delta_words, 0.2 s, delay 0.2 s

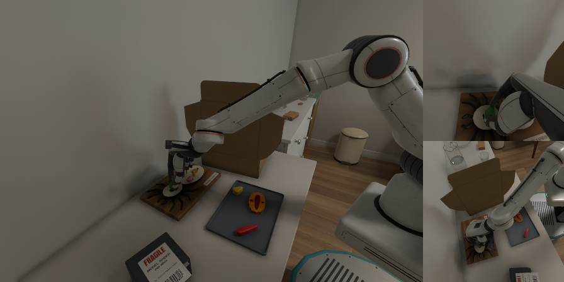R -166 480 596, -29 94 -15, -45 0 90, 11, tips 21 43 177, 22 86 178, 10 64 90, -14 61 79, -31 59 72. Camera 549, -2 46 89, 100 3 0

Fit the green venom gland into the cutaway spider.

R down 10 near 1 tipaway 0 close 11t501512497i502488497m500499500r500500500l501499500
